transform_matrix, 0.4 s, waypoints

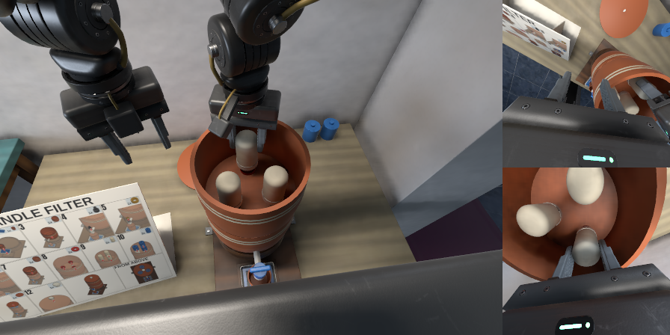R 421 -39 336, 0 0 -100, 29 96 0, 44. L 380 131 402, 0 0 -100, 36 -93 0, 54. Base. Head -7 57. Camera 120 -9 717, 54 -7 -84, -13 -99 0
right matrix: -0.957 0.290 0.000 0.421 0.290 0.957 -0.004 -0.039 -0.001 -0.004 -1.000 0.336; gripper: 0.044
left matrix: 0.932 0.363 -0.004 0.380 0.363 -0.932 -0.002 0.131 -0.004 0.001 -1.000 0.402; gripper: 0.054
base: 0.000 0.000 0.000
head: -0.131 1.000

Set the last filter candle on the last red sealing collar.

right matrix: -0.957 0.290 0.000 0.421 0.290 0.957 -0.004 -0.039 -0.001 -0.004 -1.000 0.333; gripper: 0.038
base: 0.000 0.000 0.001
